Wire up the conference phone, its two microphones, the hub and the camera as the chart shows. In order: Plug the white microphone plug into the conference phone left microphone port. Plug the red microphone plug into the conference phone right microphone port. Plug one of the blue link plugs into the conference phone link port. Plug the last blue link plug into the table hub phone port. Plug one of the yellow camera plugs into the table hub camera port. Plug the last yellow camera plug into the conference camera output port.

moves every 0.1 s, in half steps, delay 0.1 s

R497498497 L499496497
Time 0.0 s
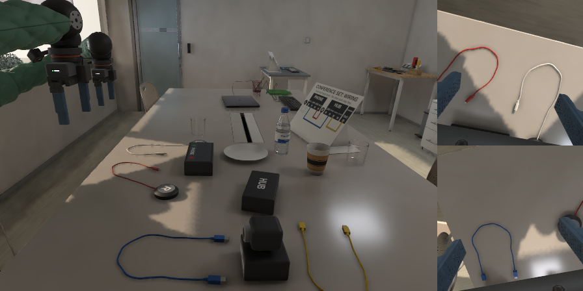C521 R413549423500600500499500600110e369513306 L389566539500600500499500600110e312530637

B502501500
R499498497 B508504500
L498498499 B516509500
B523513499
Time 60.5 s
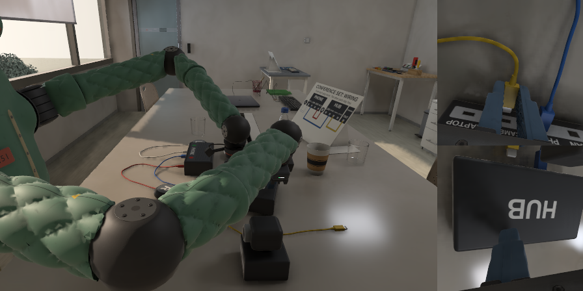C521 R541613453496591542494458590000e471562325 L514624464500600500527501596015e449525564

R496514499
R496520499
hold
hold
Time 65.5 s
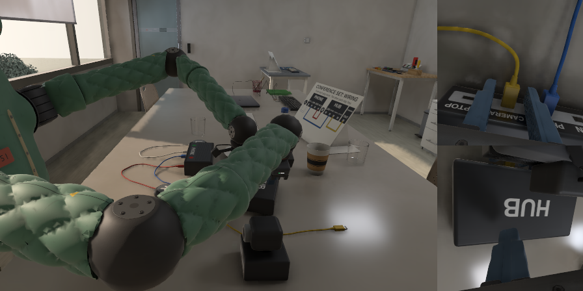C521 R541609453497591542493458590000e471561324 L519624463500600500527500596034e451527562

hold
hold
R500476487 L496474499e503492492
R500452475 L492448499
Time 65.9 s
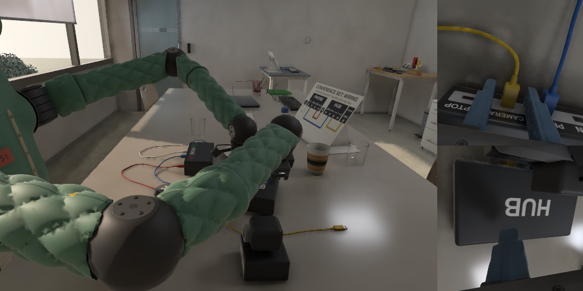C521 R541609452497591542493458590000e471561324 L519624463500600500527500596034e451527562

R496434454498498499500 L490420499
R491432438496496499500 L496414494501498498500
R487450418494492498500 L530438472499494491500e515482469
R483468398492490499500 L565472450499488485500e537494440
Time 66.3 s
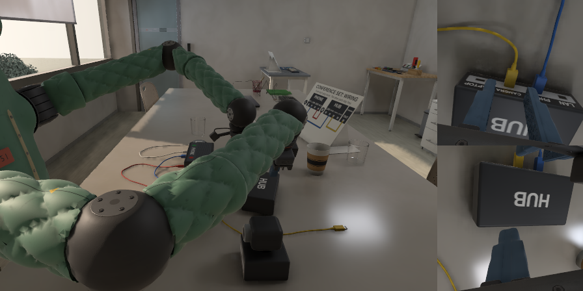C521 R540596442497591541491459591000e469555318 L519609462502600499526500597034e448520563

R481482386490488499500 L587496434498486480500e550506424
R479482386490488499500 L590504431496486480500e551514422
R476480387490488499500 L590504433495486477500e550518420
R476478389488486498500 L589504435497486478500e549522417
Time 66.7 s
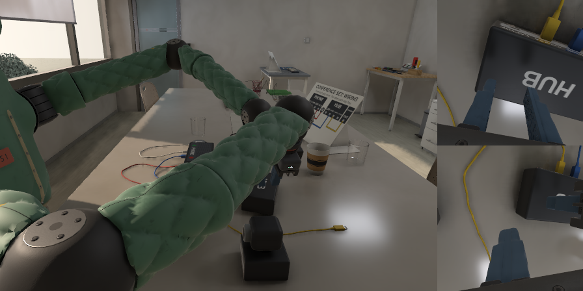C521 R537592419495594534483466592000e462552303 L537608449515599498516499599034e455518550

R478478389488486498500 L591504435497486476500e548524413
R478478387488488498500 L592506433497486476500e545524408
R478480387488488498500 L591506435497486476500e544528405
R478478389488488498500 L591504435499486477500e542530400
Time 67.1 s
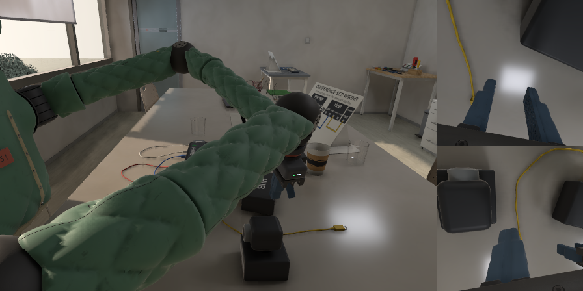C521 R532588395494596526474474593000e453549289 L556610435530595499506499600034e463520534

R480480396490488499500 L585504440499488478500e539534401
R480482403490488499500 L580506444499488478500e534536404
R483482423492490497500 L565502456499490483500
R487488449494494498500 L543500472500494487500
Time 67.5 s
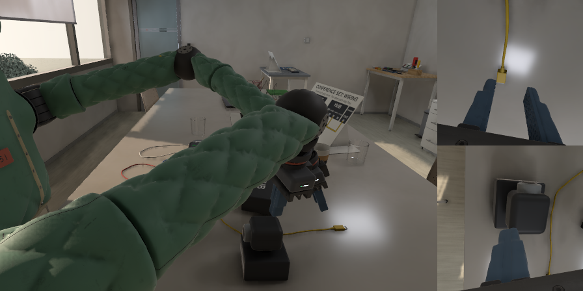C521 R529585373493598519466480592000e443546276 L574611423543590502497499600034e470523516

R494492475 L521498488
L507498498499498496500
hold
hold
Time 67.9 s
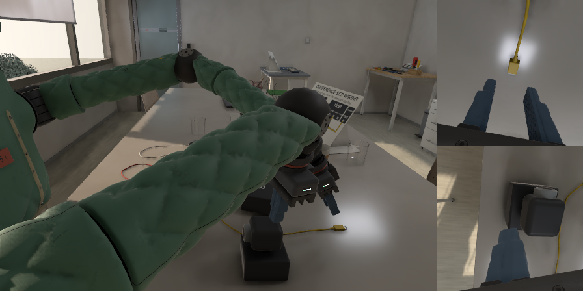C521 R528584368494598517464482592000e440546273 L578611420547588503494500600034e471525510

hold
hold
R497498503 L497498503
R497498508 L496498505
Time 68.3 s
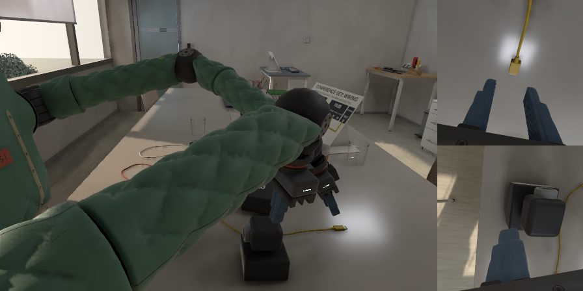C521 R528584368494598517464482592000e440546273 L578611420547588503494499600034e471525510

hold
L497496503
R497496501
hold
L501502503
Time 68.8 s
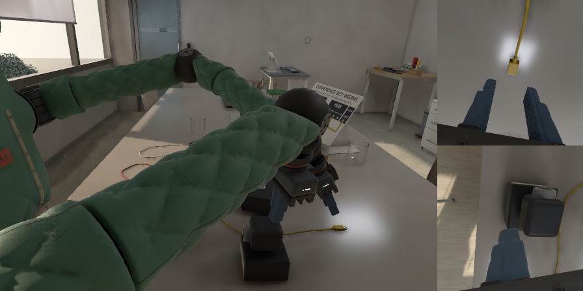C521 R528584369493598517464482592000e440546273 L578611420547588503494499600034e471525510

L511516506500498500500
L521532507500494500500
L531546508500492500500e518554458
L531550508500494500500e516554459
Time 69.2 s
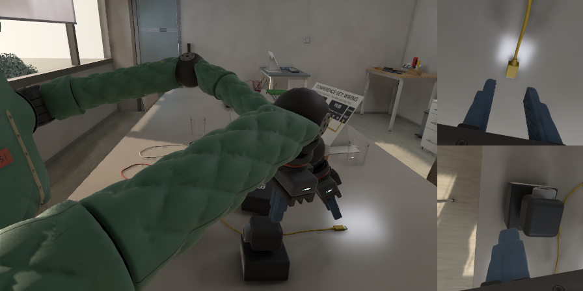C521 R528584369494598517464482592000e440546273 L581616421547588504492499600034e472528509

L520546509500496500500
L509534505
L501528503
L499516502
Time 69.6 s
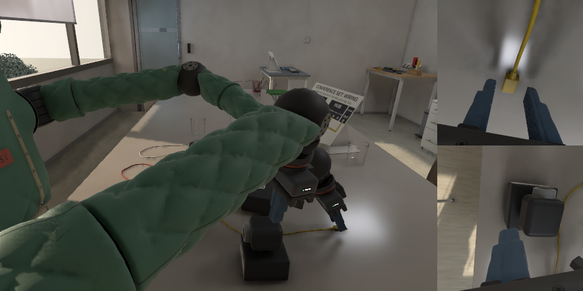C521 R528584369494598517464482592000e440546273 L586626422546589506489499599034e474535505

R497496501 L497508501
hold
hold
hold
L497496503498498499466
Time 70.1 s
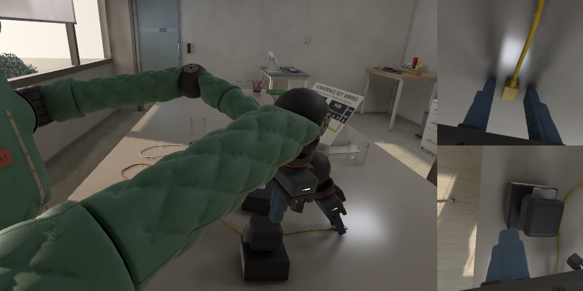C521 R528584369494598517464482592000e440546273 L586628422546588506489499599034e475537504

hold
L497496501500500500500
hold
hold
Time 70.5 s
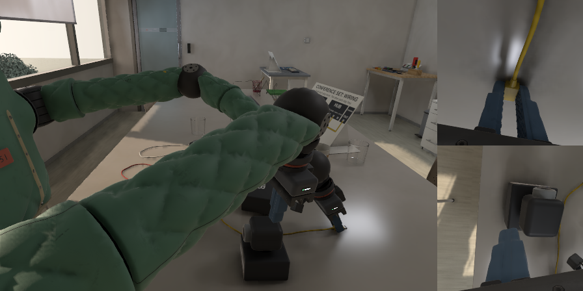C521 R528584369494598517464482592000e440546273 L586628422546589506489500599015e475537504

hold
L491476503
L478456503e497488501
R496496505 L444458505500502500500e492470518
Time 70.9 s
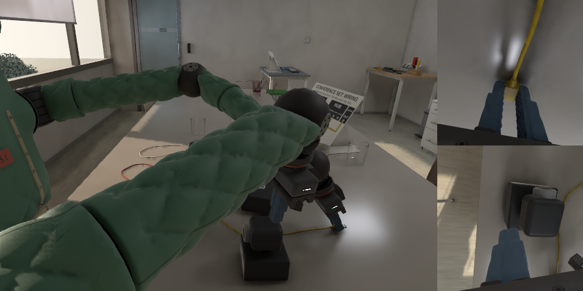C521 R528584369493598517464482592000e440546273 L585626422546588506489500599015e474536505

R497498508 L411474502e487466534
R497498509 L391486504500504500500e486472542
R499500510 L387492503499504502500e487478538
R498502512 L386496502499504502500e486478535
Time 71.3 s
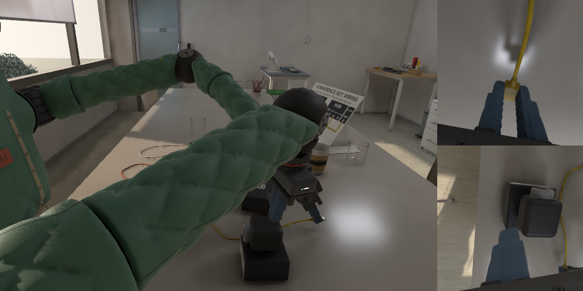C521 R528584370494598517464482592000e441546273 L567621422547588505491500600015e471525513

R499502516 L388498501e488482530
R498502520 L387496496499504502500e488482523
R496502524e518500521 L386496496e490484518
R496506532 L385496491500504500500e492486512
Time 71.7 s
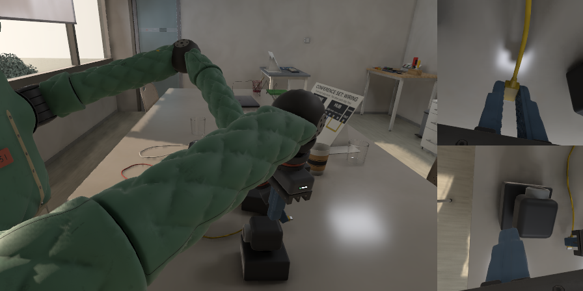C521 R528586373493598517464482592000e442546275 L543621422547588503494500600015e467518522

R497508541 L389496486e496492505
R497518547 L390496476501502503500e500494494
R497522547 L392498464501504503500e504492476
R498528539 L402500446e510494457
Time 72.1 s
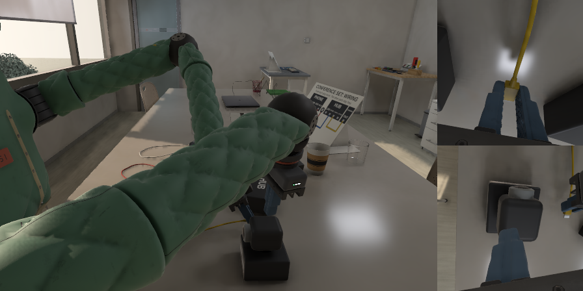C521 R527589381493598517464482592000e445546278 L521620418547588502495500600015e464513525

R496534530 L413502433e516500438
R496534518 L433504417e524512422
R497532509 L451506408500502500500e525518411
R499524502 L476506408e523524413
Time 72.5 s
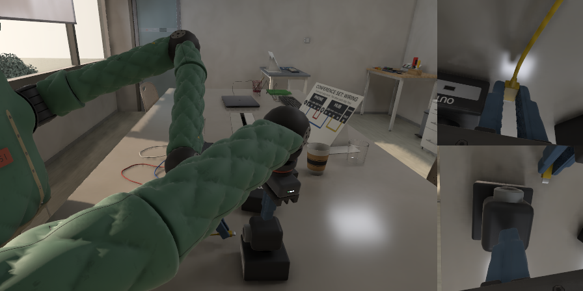C521 R527596386493598517464482592000e448549282 L505621402546589502497499600015e466511513

R497516501 L492506417e519526418
R497510503 L506504439e516526440
R497516503 L513502460e512524458
L510500482
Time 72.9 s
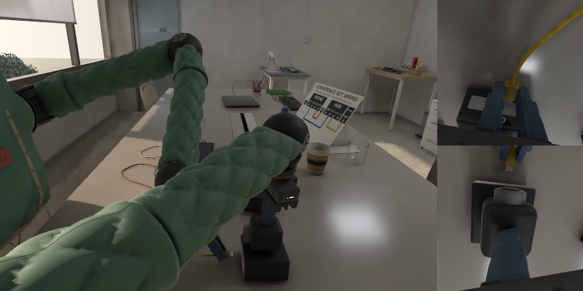C521 R527598386494598517464482592000e448550282 L504623387546589502497499600015e469513497

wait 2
L499496502
hold
R497516501 L499496502
L501496503
hold
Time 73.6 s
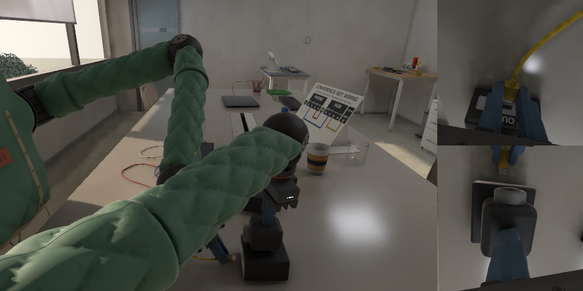C521 R527598386494598517464482592000e448550282 L505623385547589502497500600015e470514495

hold
hold
L503496505
L508496507500498500500
L513496506
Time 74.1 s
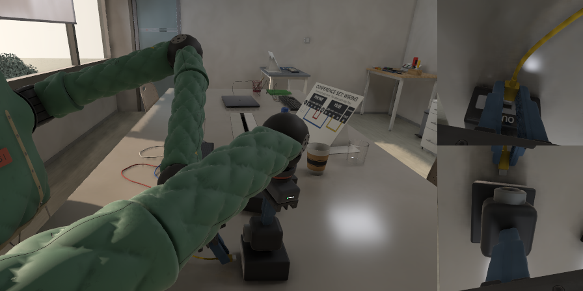C521 R527598386494598517464482592000e448550282 L505623386547588502497499600015e470514495

L512498502
L512498502
L510496501
L508496503
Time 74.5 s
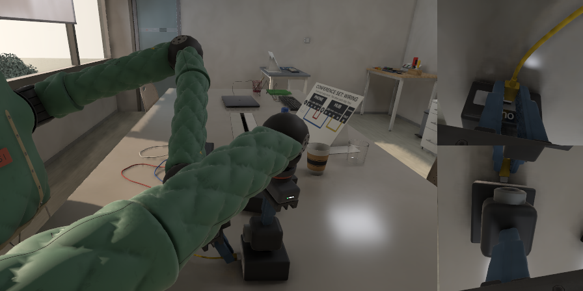C521 R527598386494598517464482592000e448550282 L508623386546589502497499600015e470515496

L508496503
hold
L506496502
hold
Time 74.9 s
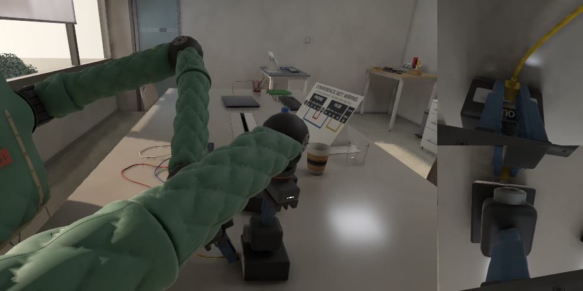C521 R527598386494598517464482592000e448550282 L509623386546589502497499600015e470516496

hold
hold
L508496503
L512496502
L516496503
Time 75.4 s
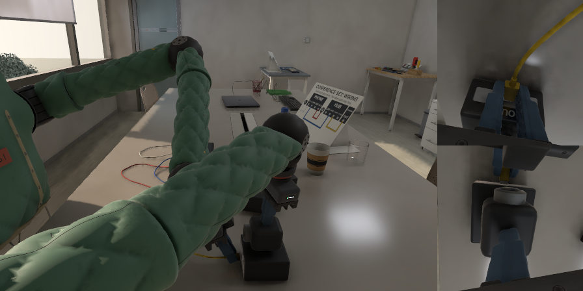C521 R527598386494598517464482592000e448550282 L510623386545589502497499600015e470516496

L518498502
L516498501e503506492
L514498503
hold
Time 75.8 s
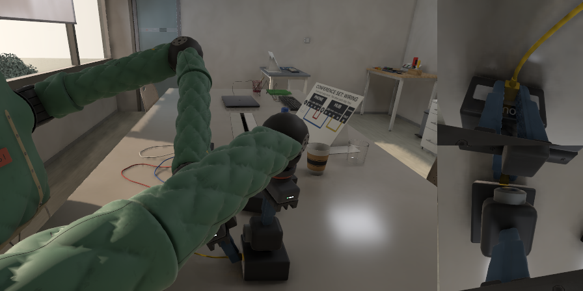C521 R527598386494598517464482592000e448550282 L511623386545589502497499600015e470516496

hold
L506498502
L499498502
L497498501
hold
